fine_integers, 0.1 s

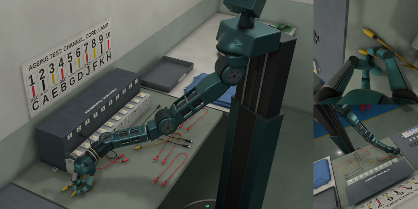R 711 -164 798, 49 10 -87, -85 -17 -50, 21, tips 0 30 107, 12 7 152, -12 7 152. Base. Camera 1096 1042 2009, -46 -71 -53, -85 53 3
71127,-16353,79814,-20937,17137,-4561,2134,0,2974,10655,1171,676,15231,-1181,682,15212,0,0,0

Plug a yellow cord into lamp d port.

71119,-16202,79365,-20945,17145,-4509,379,0,2981,10649,118,103,14461,94,-30,14315,16,0,-1
